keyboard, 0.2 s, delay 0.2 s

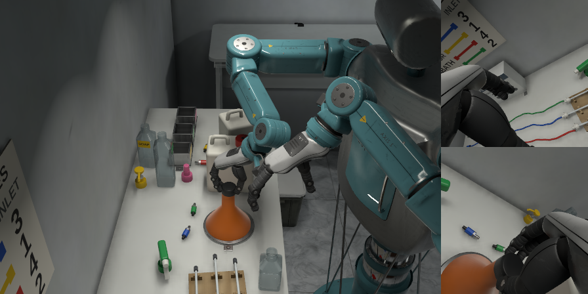R 12 845 956, 0 100 0, -91 0 41, 30, tips 13 24 124, 23 68 125, 4 70 126. L 110 615 678, 0 100 0, 95 0 31, 96, tips 15 12 123, 21 -106 124, 4 -106 125. Base. Camera 1790, -1 60 80, 100 1 0

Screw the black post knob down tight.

R> q1 x13 thumb -10 -22 7 index 2 14 4 middle 0 11 3
